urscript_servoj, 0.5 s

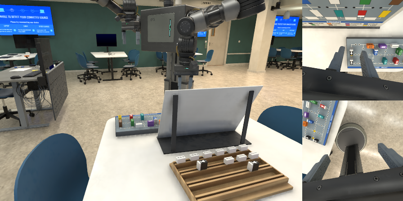R joints 119 15 -80 143 -76 31 -135, 300 -100 455, 0 0 -100, 0 -100 0, 110. L joints 101 55 -118 133 -71 -8 24, 371 343 244, -1 -1 -100, 63 -78 0, 36. Torso joints 830. Base. Camera 1126 782 479, -72 -62 -32, -65 76 0
servoj([2.0824, 0.2544, -1.3880, 2.4984, -1.3208, 0.5338, -2.3516]) # right
rq_move(0) # right
servoj([1.7631, 0.9617, -2.0648, 2.3207, -1.2420, -0.1325, 0.4157]) # left
rq_move(171) # left
set_torso([0.830])
set_base([0.000, 0.000, 0.0000])

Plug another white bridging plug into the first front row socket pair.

servoj([2.0816, 0.2528, -1.3891, 2.4977, -1.3213, 0.5322, -2.3516]) # right
servoj([2.0698, 1.0688, -2.1423, 2.0657, -1.3487, 0.1578, -0.1014]) # left
set_base([0.000, 0.000, -0.0003])
